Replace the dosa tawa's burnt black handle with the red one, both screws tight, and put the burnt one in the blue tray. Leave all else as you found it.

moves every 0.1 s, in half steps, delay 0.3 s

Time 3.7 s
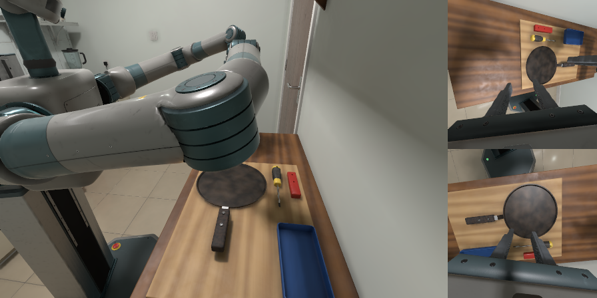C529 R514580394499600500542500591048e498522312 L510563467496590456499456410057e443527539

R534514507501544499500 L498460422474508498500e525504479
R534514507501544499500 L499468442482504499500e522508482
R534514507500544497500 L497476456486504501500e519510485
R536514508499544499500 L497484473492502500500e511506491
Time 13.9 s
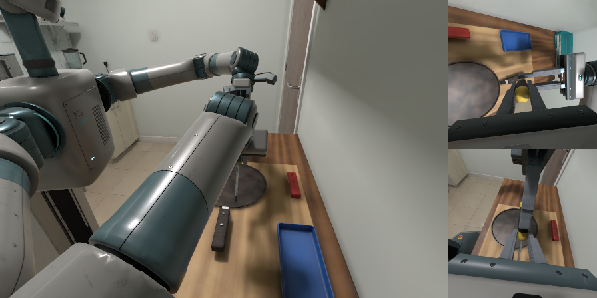C529 R510576375509571570599500487027e465544254 L511570378492574434490433426028e477531497

hold
R497498500500500500500
R495486490
R493466469
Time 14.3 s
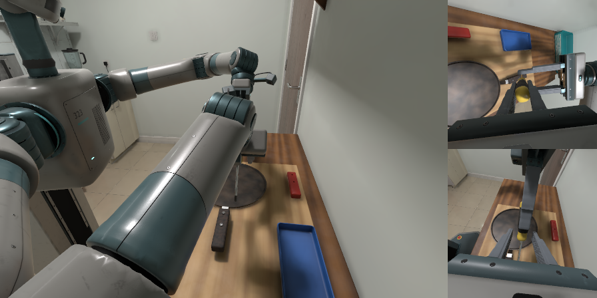C529 R510576375510571570599500486053e465544254 L511570378492574434490433426028e477531497

R487452443
R481452417
R476482405
R472528406
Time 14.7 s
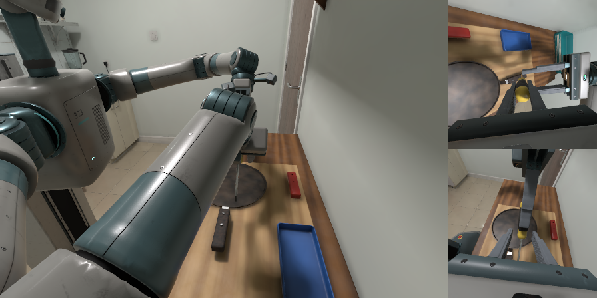C529 R510573371510571570599500486053e464544252 L511570378492574434490433426028e477531497

R469566412 L494498495508500500500
R469586418 L488500481524500497500e512450448
R468592419 L482498467537502496500e515422419
R468594422 L477498460544502494500e514410396
